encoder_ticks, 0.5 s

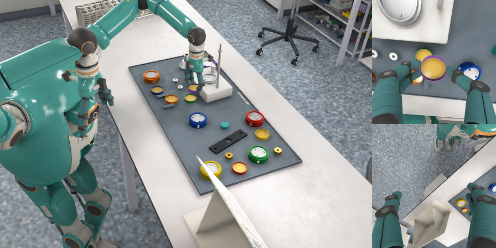R joints -12 146 63 97 -36 100 141, 319 -191 367, 0 0 -100, 1 100 0, 126, tips 0 -75 146, 12 74 147, -12 74 147. L joints 121 92 -115 103 -70 75 -16, 433 399 100, -1 -1 -100, 73 -68 0, 48, tips 0 33 145, 12 -33 147, -12 -33 147. Torso joints 472. Base. Camera 837 -962 1108, -23 72 -65, 95 32 1
1910,3706,2760,3153,1640,3184,3655,126,0,-75,146,12,74,147,-12,74,147,3420,3090,734,3220,1246,2897,1867,48,0,33,145,12,-33,147,-12,-33,147,472,0,0,2048

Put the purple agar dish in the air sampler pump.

1910,3706,2760,3152,1640,3184,3654,126,0,-75,146,12,74,147,-12,74,147,3385,3163,744,3097,1246,2945,1820,34,0,26,144,12,-27,146,-12,-27,146,472,0,0,2048
